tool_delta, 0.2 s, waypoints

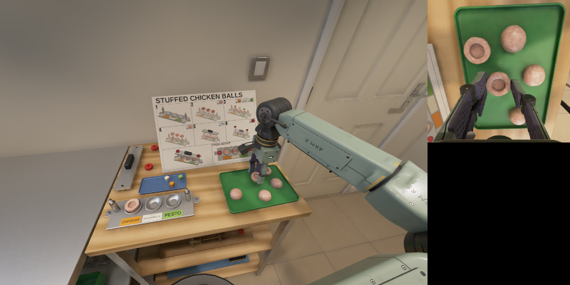R 160 426 376, 0 100 0, 16 0 -99, 40. Base. Camera 476, 0 60 80, 100 0 0

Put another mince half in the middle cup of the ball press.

R500500485500500500499 B500500500
